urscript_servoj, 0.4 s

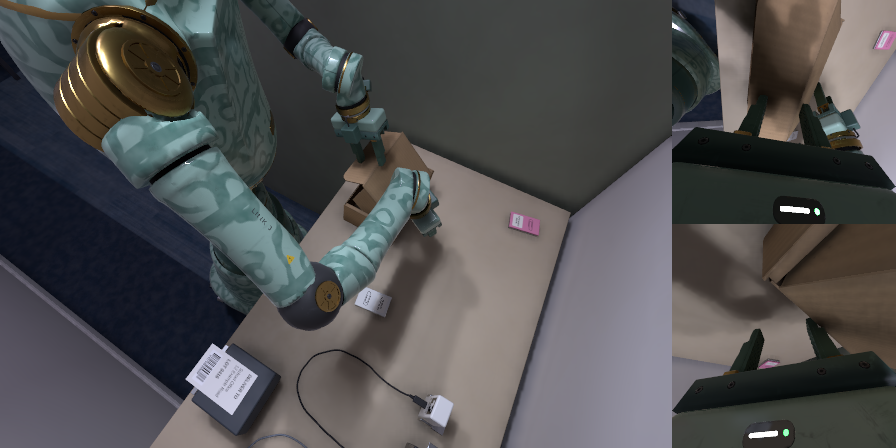R joints 40 38 -66 94 54 -69 53, 483 -175 69, 40 16 -90, -37 93 0, 60. L joints 37 8 -66 110 62 -117 -14, 362 -53 173, 31 -24 -92, 73 -55 39, 46. Torso joints 445. Base. Camera 227 -551 765, 5 49 -87, 99 -10 1
servoj([0.6968, 0.6594, -1.1592, 1.6414, 0.9459, -1.2099, 0.9291]) # right
rq_move(116) # right
servoj([0.6453, 0.1472, -1.1590, 1.9238, 1.0759, -2.0334, -0.2380]) # left
rq_move(149) # left
set_torso([0.445])
set_base([0.000, 0.000, 0.0000])

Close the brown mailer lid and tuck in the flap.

servoj([0.6486, 0.1401, -1.1715, 1.8678, 1.0348, -1.9540, -0.2982]) # left
set_base([0.000, 0.000, -0.0001])
